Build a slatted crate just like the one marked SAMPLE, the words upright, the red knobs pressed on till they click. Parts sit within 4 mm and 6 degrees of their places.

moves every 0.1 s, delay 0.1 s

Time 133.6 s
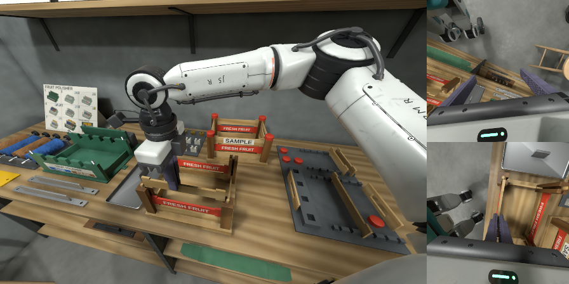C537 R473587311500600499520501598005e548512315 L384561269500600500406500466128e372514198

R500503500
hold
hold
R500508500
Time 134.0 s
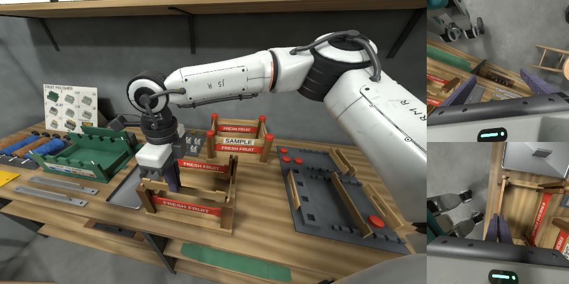C537 R473588310500600499520501598005e548512315 L384561269500600500406500466128e372514198

R500516500
R500520500
R500520500
R499515500
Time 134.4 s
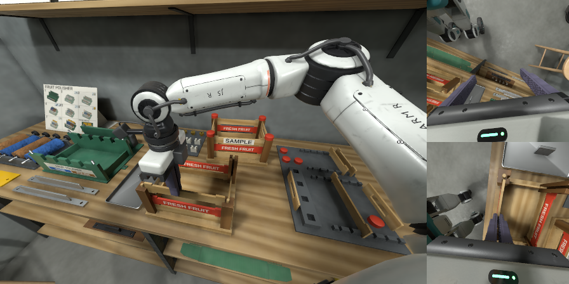C537 R473595311500600499520501598005e547516316 L384561269500600500406500466128e372514198

R500509500500500500514
R500504500
hold
hold
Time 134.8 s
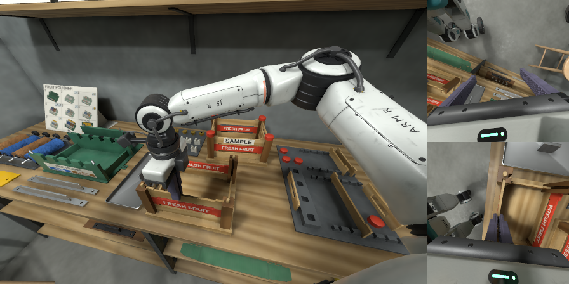C537 R473598310500600499520501598018e547517316 L384561269500600500406500466128e372514198

hold
hold
R500491500
R501482501
R505476502500502500500
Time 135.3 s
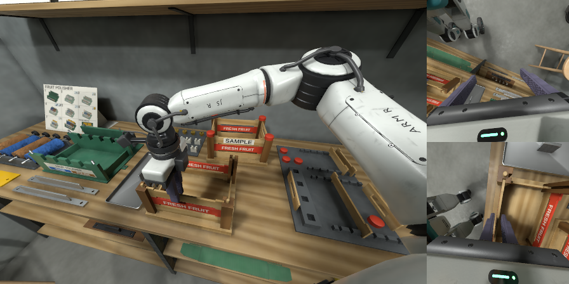C537 R473596310500600499520501598019e547515316 L384561269500600500406500466128e372514198

R513476503500504500500
R530488507500508500500
R545502512500513500500
R552509514500516500500e549500498
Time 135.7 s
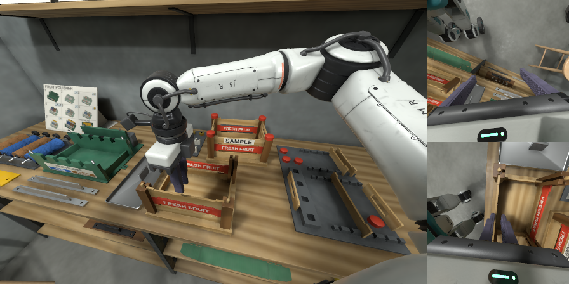C537 R483589313499600499529501596019e561513316 L384561269500600500406500466128e372514198

R552510514500516499500
R552509513500516499500
R552509513500516499500
R553510514499515499500
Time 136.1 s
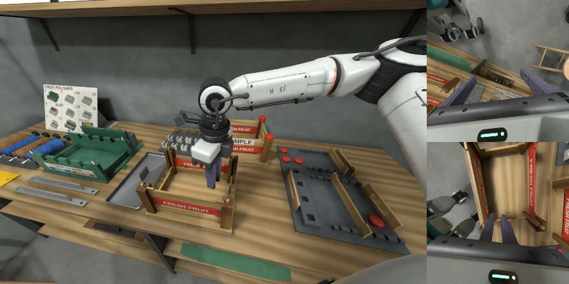C537 R506593319499600500552501585019e584515312 L384561269500600500406500466128e372514198

R552510514499515499500
R552510513500516499500e544510479
R552509513501516499500
R552509513500516499500
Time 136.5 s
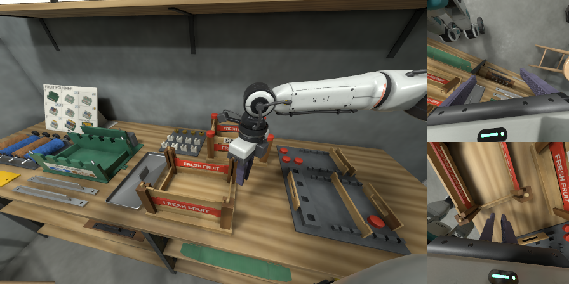C537 R529597325499600500571501570019e604521303 L384561269500600500406500466128e372514198

R553509512500516499500
R553509509500515499500
R553509505500515499500
R554510502500516499500
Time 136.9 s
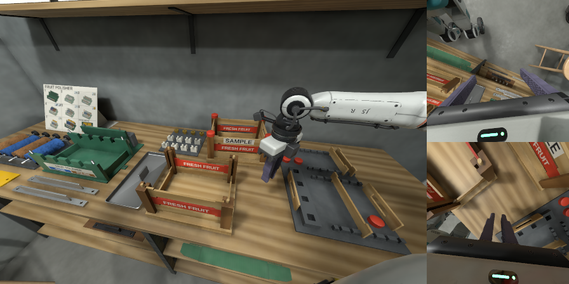C537 R553601330499600500586501551019e620531290 L384561269500600500406500466128e372514198

R554510500500516499500
R554509499500516499500
R554509499500516499500
R554510499500515499500
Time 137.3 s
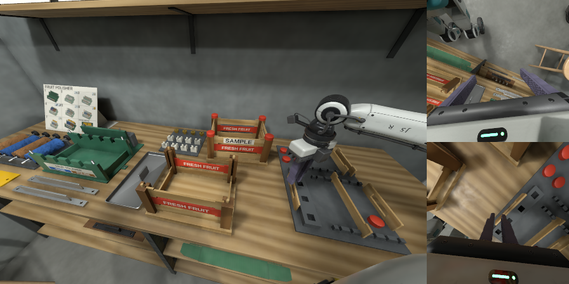C537 R577605329499600500596501528019e630541273 L384561269500600500406500466128e372514198

R554510500500515499500e510521468
R554509500500516499500e507520473
R553509499500516499500e505516475
R552509499500515499500e503512480
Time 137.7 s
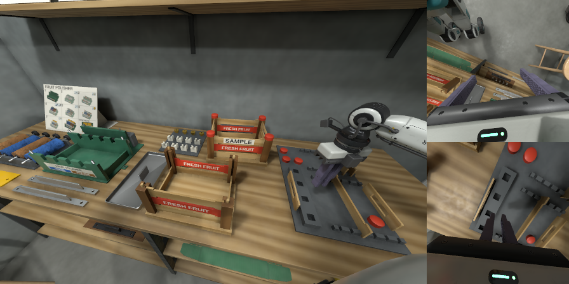C537 R601610329499600500600501505019e633550260 L384561269500600500406500466128e372514198

R549508500500514499500e502509484
R541507500500512499500e501506489
R532505500500509499500e501503492
R522503500500506499500e500503497
